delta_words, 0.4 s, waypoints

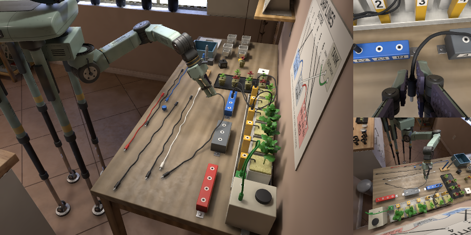R 149 604 928, 52 82 -23, -41 0 -91, 11. Base. Camera 724, -1 63 78, 100 1 0

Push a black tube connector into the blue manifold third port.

R right 26 down 3 near 7 tipnear 4 ccw 27 tipright 21 close 10 B500501500
